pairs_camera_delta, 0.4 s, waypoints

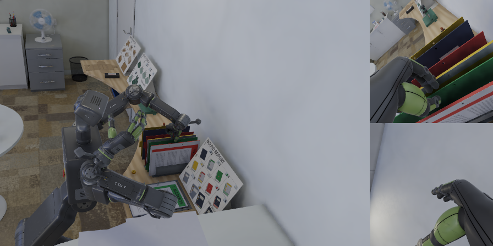R -206 -27 1220, 10 -89 44, 93 -7 -36, 96, tips 15 -12 123, 21 106 124, 4 106 125, -13 107 122, -28 104 102. L -58 89 2022, -13 82 56, 34 57 -75, 11, tips 15 -34 124, 23 -60 125, 6 -60 126, -10 -40 66, -22 -39 59. Base. Camera 2117, 10 -86 -50

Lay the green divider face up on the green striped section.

R: position x=+0 y=+0 z=+0 rotation rx=-0.1 ry=+0.0 rz=-0.1 | L: position x=-2 y=+14 z=+8 rotation rx=+0.2 ry=+0.2 rz=-0.3 grip=-10 thumb thumb_x=+0 thumb_y=-5 thumb_z=-1 index index_x=+0 index_y=+3 index_z=+0 middle middle_x=+0 middle_y=+5 middle_z=-1 ring ring_x=+0 ring_y=+0 ring_z=+0 little little_x=+0 little_y=+0 little_z=+0 | base forward=+0 left=+0 turn_left=+0.0
